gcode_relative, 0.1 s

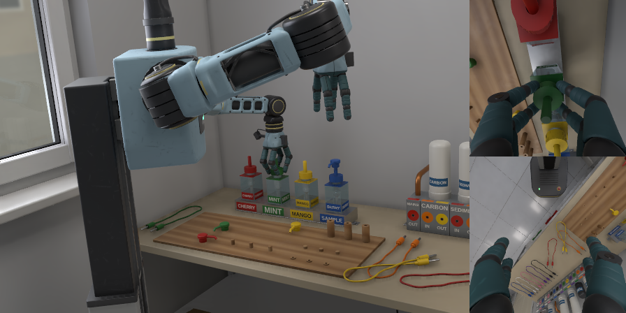R 411 -17 1257, 0 0 -100, 0 100 0, 112, tips 19 -66 131, 19 66 131, -19 66 131, -19 -66 131. L 367 628 955, -1 0 -100, 76 65 -1, 23, tips 19 20 130, 19 -20 130, -19 -19 130, -19 19 130. Base. Camera 112 -1282 1482, 6 97 -24, 99 -8 -8

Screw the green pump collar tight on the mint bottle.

T2 G91 G1 X0.0 Y0.0 Z0.0 A0.0 B0.0 C0.0 S8.6
